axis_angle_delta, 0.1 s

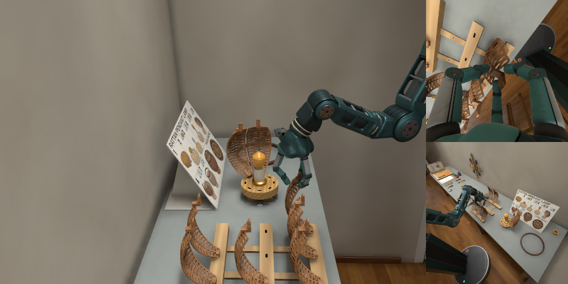R 351 361 218, -2 -2 -100, -81 -59 3, 31, tips 0 -25 151, 20 12 151, -20 12 151. Base. Camera -180 1244 855, 62 -65 -44, -74 -67 -7

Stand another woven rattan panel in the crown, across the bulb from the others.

position: 0.0 0.0 0.0; rotation: 0.93 -0.31 -0.18 0.1; gripper: 3.1; thumb: 0.0 0.2 0.1; index: -0.1 0.0 0.1; middle: 0.1 0.0 0.1
base: 0.0 0.0 0.0
